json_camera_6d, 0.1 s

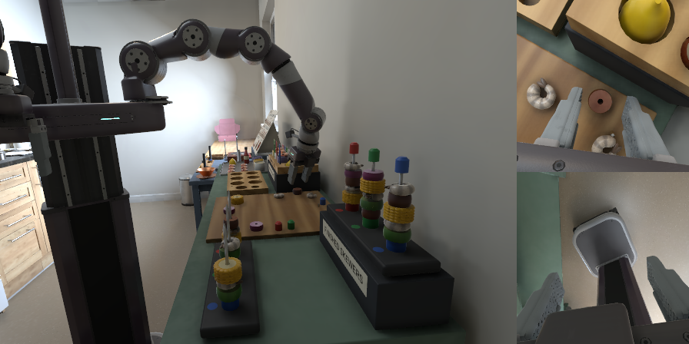R -419 0 464, 4 97 23, -94 12 -32, 94. L 138 23 969, -13 81 57, 91 -12 39, 45. Base. Camera 317, -4 -97 -23
{"right": {"position": [-0.419, 0.000, 0.464], "rotation": [0.339, 0.199, -0.920, -0.940, 0.117, -0.321], "gripper": 0.094}, "left": {"position": [0.138, 0.023, 0.969], "rotation": [-0.382, -0.570, 0.727, 0.915, -0.121, 0.386], "gripper": 0.045}, "base": [0.000, 0.000, 0.000]}

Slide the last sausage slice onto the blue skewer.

{"right": {"position": [-0.419, 0.000, 0.463], "rotation": [0.338, 0.199, -0.920, -0.940, 0.117, -0.320], "gripper": 0.094}, "left": {"position": [0.139, 0.045, 0.974], "rotation": [-0.392, -0.571, 0.721, 0.911, -0.130, 0.392], "gripper": 0.045}, "base": [0.000, 0.000, 0.000]}
